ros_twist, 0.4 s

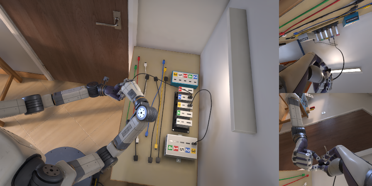R 607 -235 1029, 65 31 -70, 4 90 44, 3, tips 14 37 125, 24 56 126, 1 53 125, -10 41 57, -22 41 52. L 614 -226 1008, 39 -47 79, 5 87 49, 0, tips 18 -39 124, 17 -56 125, 6 -46 62, -10 -43 56, -22 -42 51. Base. Camera 207 -480 2000, 37 17 -91, 50 -86 4

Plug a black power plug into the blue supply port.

right_twist: {linear: {x: 0.000, y: 0.000, z: 0.000}, angular: {x: 0.00, y: 0.00, z: 0.00}}
right_gripper: {position: 0.008}
right_thumb: {thumb_x: -0.011, thumb_y: -0.081, thumb_z: 0.032}
right_index: {index_x: 0.009, index_y: 0.047, index_z: 0.016}
right_middle: {middle_x: -0.010, middle_y: 0.042, middle_z: 0.018}
right_ring: {ring_x: 0.000, ring_y: 0.001, ring_z: 0.001}
right_little: {little_x: 0.000, little_y: 0.000, little_z: 0.000}
left_twist: {linear: {x: 0.000, y: 0.000, z: 0.000}, angular: {x: 0.00, y: 0.00, z: 0.00}}
left_gripper: {position: 0.000}
left_thumb: {thumb_x: 0.000, thumb_y: 0.000, thumb_z: 0.000}
left_index: {index_x: 0.000, index_y: 0.000, index_z: 0.000}
left_middle: {middle_x: 0.000, middle_y: 0.000, middle_z: 0.000}
left_ring: {ring_x: 0.000, ring_y: 0.000, ring_z: 0.000}
left_little: {little_x: 0.000, little_y: 0.000, little_z: 0.000}
cmd_vel: {linear: {x: 0.000, y: 0.000}, angular: {z: 0.000}}
